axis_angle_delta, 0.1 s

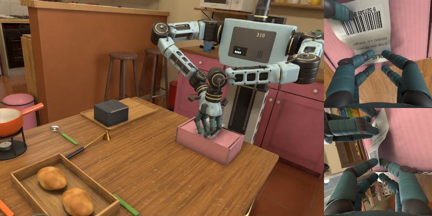R 402 -5 106, 47 70 -53, -29 -44 -85, 0, tips 19 -7 130, 19 8 131, -19 9 131, -19 -7 131. L 511 1 90, 1 0 -100, 34 94 1, 13, tips 18 15 131, 19 -14 131, -19 -14 131, -19 15 131. Base. Camera 1305 265 521, -79 -47 -39, -55 83 10

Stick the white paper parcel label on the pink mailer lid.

right position: 0.2 -0.1 0.0; rotation: 0.68 0.57 -0.47 0.1; gripper: 1.6; thumb: 0.0 -0.8 0.0; index: 0.0 1.0 0.0; middle: 0.0 0.5 0.0; ring: 0.0 -0.8 0.0
left position: 0.0 0.1 -0.7; rotation: -0.10 0.99 0.07 0.5; gripper: 1.4; thumb: 0.0 0.0 0.0; index: 0.0 0.0 0.0; middle: 0.0 0.0 0.1; ring: 0.0 -0.1 0.1
base: 0.0 0.0 0.0
